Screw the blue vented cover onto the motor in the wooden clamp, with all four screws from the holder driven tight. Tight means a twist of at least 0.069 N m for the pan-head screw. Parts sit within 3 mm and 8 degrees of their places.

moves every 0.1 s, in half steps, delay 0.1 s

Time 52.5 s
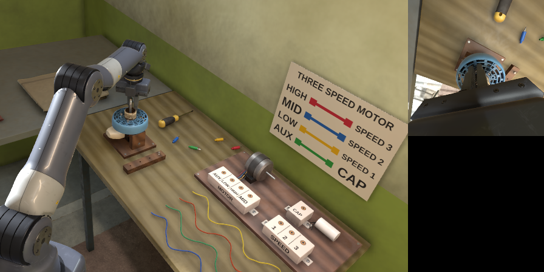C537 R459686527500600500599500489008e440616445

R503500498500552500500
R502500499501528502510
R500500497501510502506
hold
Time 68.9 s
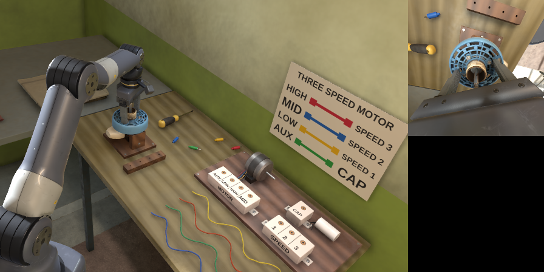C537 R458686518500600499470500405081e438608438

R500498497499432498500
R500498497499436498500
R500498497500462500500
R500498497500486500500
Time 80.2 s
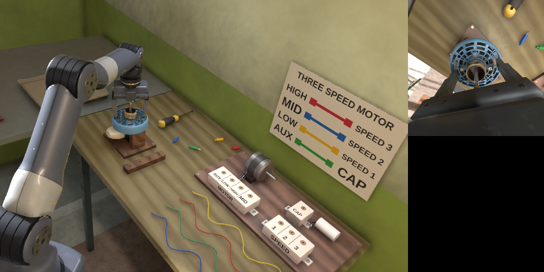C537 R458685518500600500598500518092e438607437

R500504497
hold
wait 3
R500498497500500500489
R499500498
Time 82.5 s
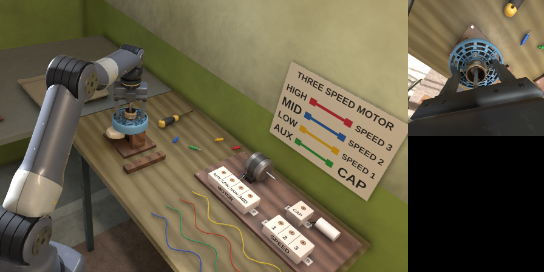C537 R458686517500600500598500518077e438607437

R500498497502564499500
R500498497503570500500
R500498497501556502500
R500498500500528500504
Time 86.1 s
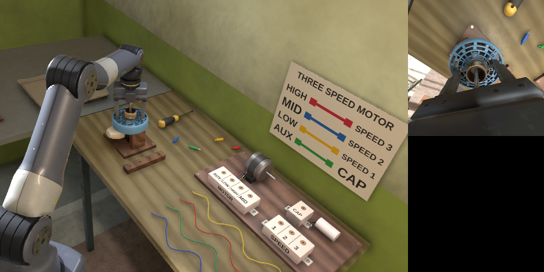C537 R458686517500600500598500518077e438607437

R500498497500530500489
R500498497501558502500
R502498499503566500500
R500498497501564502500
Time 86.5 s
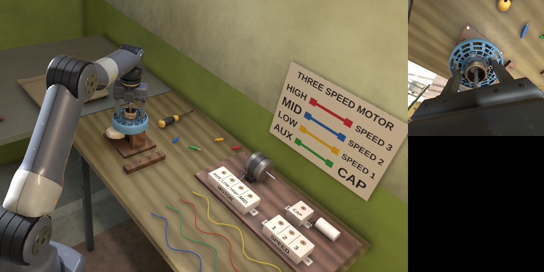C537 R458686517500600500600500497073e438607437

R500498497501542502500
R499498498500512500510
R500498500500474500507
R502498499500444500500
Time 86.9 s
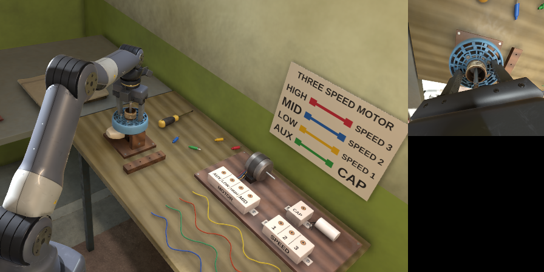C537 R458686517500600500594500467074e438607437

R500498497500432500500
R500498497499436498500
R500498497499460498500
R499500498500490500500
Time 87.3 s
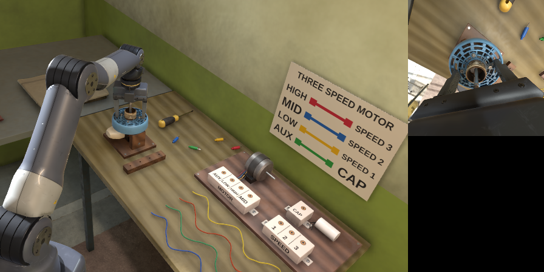C537 R458686517500600500599500511082e438607437

R499500498501526502486
R500498497501554502500
R500498497501568502500
R500498497501568502500
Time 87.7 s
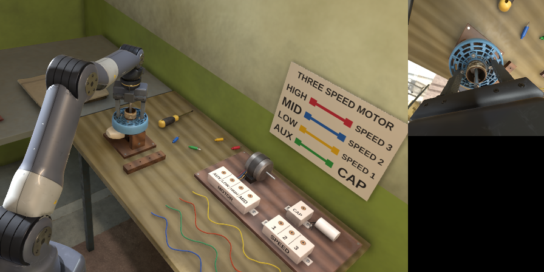C537 R458687517500600500600500498073e438607437

R500498497500544500500
R499498498500512500510
R500498500500474500507
R502498499500444500500
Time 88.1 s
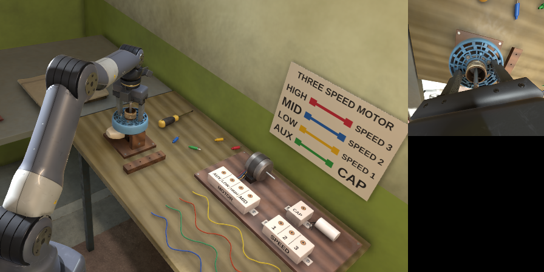C537 R458687517500600500594500467075e438607437

R500498497499432498500
R500498497499436498500
R499498498500460500500
R500498497500490500489
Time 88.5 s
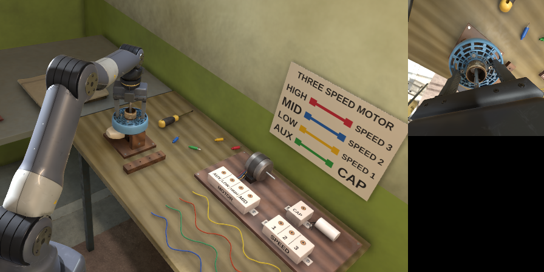C537 R458686518500600500599500512078e438607437

R500498497502526499500
R500498497503556500500
R500498497501568502500
R500498497501568502500
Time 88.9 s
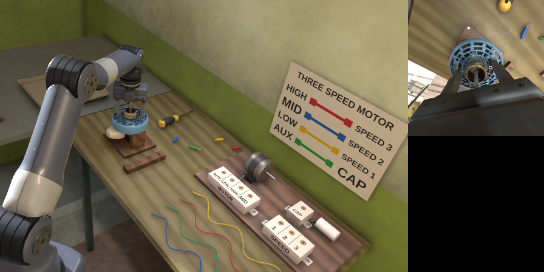C537 R458686517500600501600500498073e438607437

R500498500501542502504
R499498498500512500510
R499498498500474500507
R500498497500446500500
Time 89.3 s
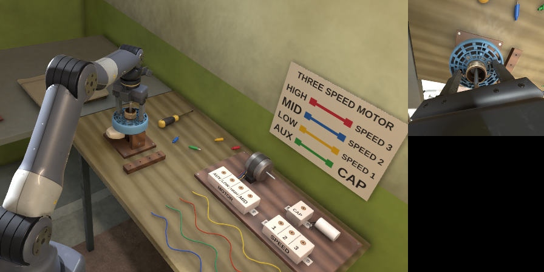C537 R458686518501600500594500467075e438607437

R503498498500434500500
R500498497500436500500
R499498498500460500500
R499498498500490500489
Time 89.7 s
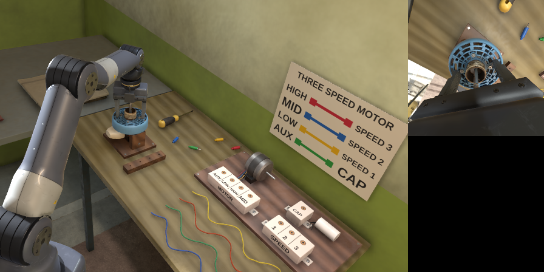C537 R458687517500600501599500512078e438607437

R500500497500526500500
R500500497500556500500
R500498497501568502500
R500498500501568502500
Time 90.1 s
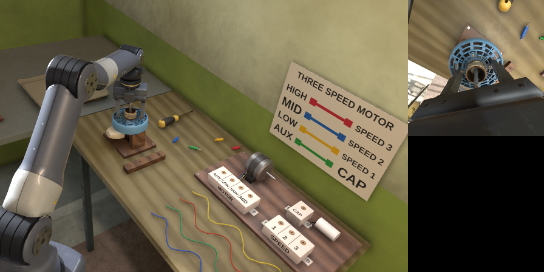C537 R458686517500600500600500505072e438607437

R499498498501542502504
R500498497501510502510
R500498497500474500507
R500498497500444500500
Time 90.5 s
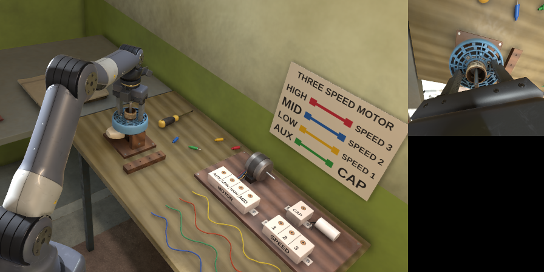C537 R458687517500600500595500468076e438607437

R499498498500432500500
R500498497499436498500
R499498498499462498500
R499500498500486500500
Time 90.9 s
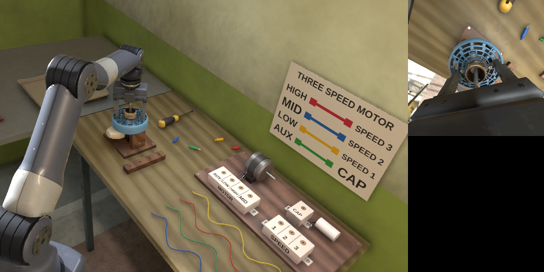C537 R458686517500600501599500512080e438607437

hold
hold
R500498497500500500500
hold
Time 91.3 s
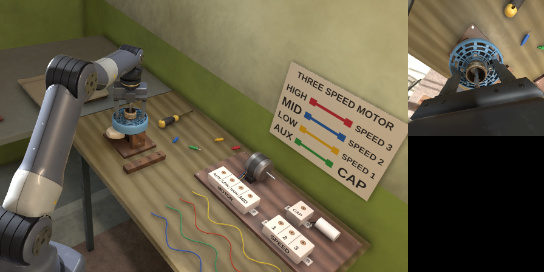C537 R458687518500600501598500518078e438607437

hold
R502498499500530500489
R502498499500558500500
R500498497501568502500
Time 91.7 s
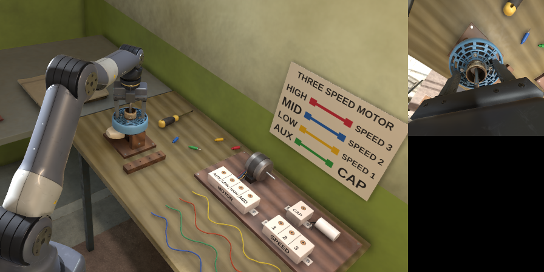C537 R458686517500600500600500510077e438607437

R500498497501564502500
R500498497501542502500
R499498498501512502506
R500498497500474500500
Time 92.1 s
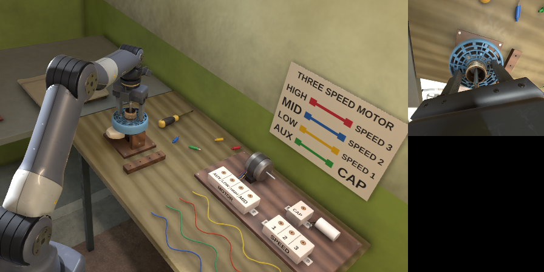C537 R458687518500600500595500468071e438607437

R500498497500444500500
R500498497500434500500
R499498498500438500500
R499498498500460500500
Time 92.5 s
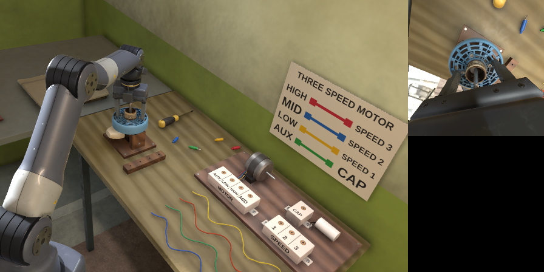C537 R458687517500600500600500500078e438607437

R502500499500490500489
R502500499500526500500
R500498497500556500500
R500498497500570500500
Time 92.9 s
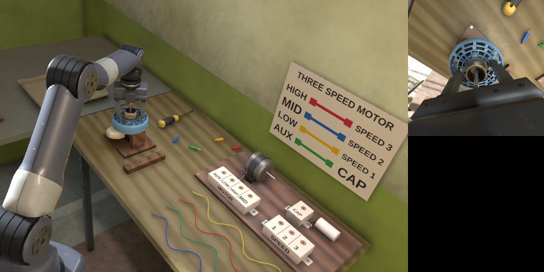C537 R458687517500600500599500510072e438607437

R499498498501566502500
R500498500501542502504
R499498498500510500510
R500498497500474500507
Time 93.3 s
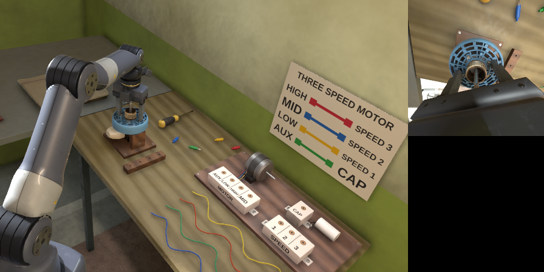C537 R458687517500600500595500470071e438607437

R500500497500446500500
R500498497500434500500
R500498497500436500500
R500498497500458500500
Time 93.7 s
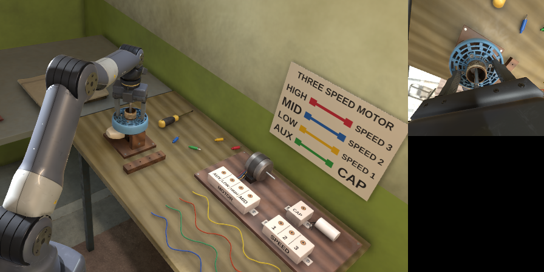C537 R458687518500600500600500499078e438607437

R500498497500490500489
R499498498500526500500
R500498500500556500500
R500498497501570502500
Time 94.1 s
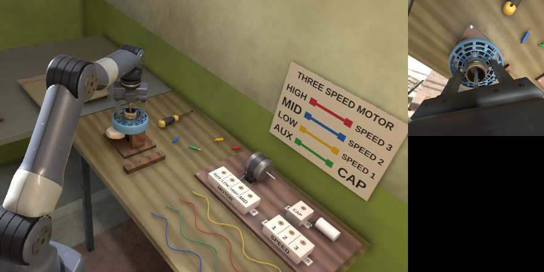C537 R458687517500600500599500510072e438607437

R500498497501568502500
R500498497501542502504
R499498498500512500510
R500498497500476500506
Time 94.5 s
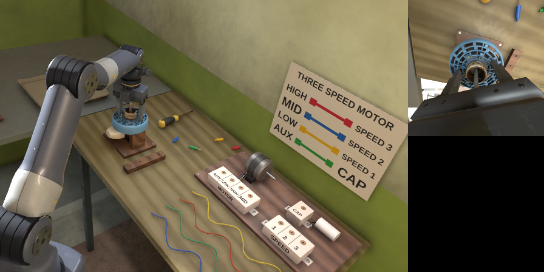C537 R458687518500600500595500468071e438607437

R500498497500446500500
R500500497499434498500
R499498498500436497500
R499498498500458500500
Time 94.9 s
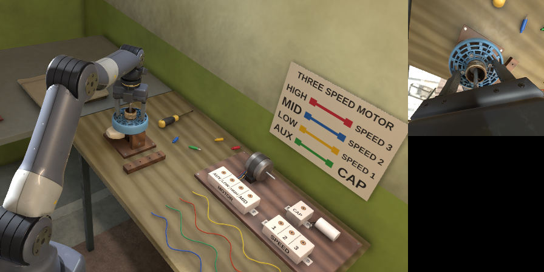C537 R458687517500600500600500500077e438607437

R500498497500490500490
R502500499500528500500
R500498497500556500500
R500498497501568502500
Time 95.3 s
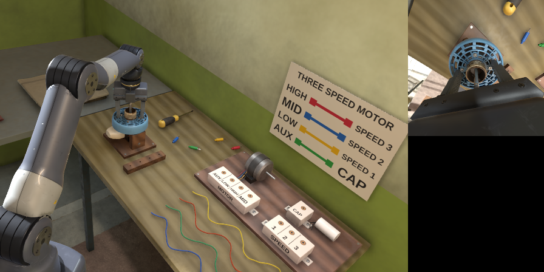C537 R458687517500600500600500510072e438607437

R500498497503568500500
R500498497500544500500
R500498500500514500510
R500498500500476500506
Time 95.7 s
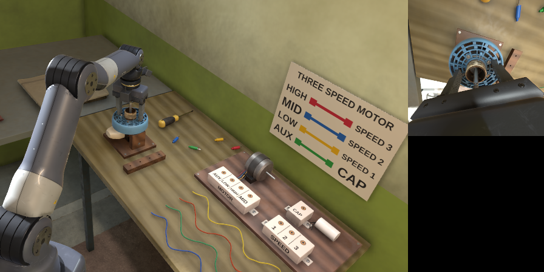C537 R458687517500600500595500469071e438607437

R500500497500446500500
R500500497500434500500
R500498497499436498500
R500498497499460498500
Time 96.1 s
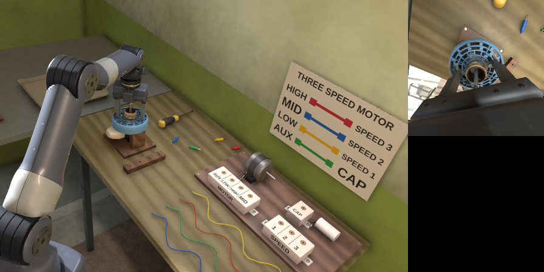C537 R458687517500600500600500500077e438607437

hold
R500498497500498500500
hold
hold
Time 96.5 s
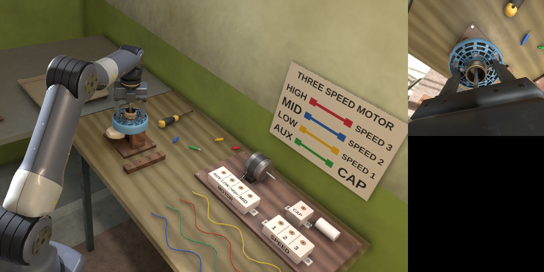C537 R458687517500600500598500518077e438607437

hold
R500488500
R500476497502500499460
R499460496502500499460
R500452490500498500460
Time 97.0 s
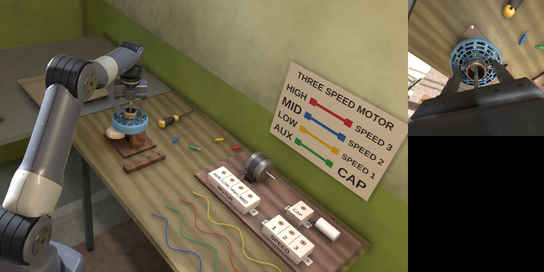C537 R458683517500600500598500518069e438607437

R501464477500498500460
R500480463500500500460
R497492455500500500467
R497502458
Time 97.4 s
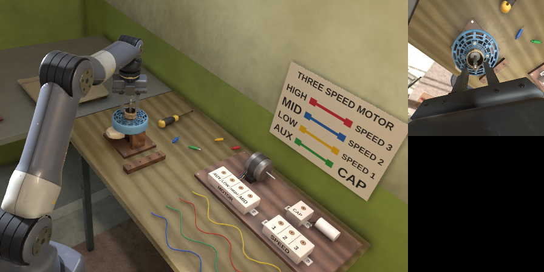C537 R458677512500600500598500519033e437602432

R499518471
R501532487
R500538497
R500534503500498500500
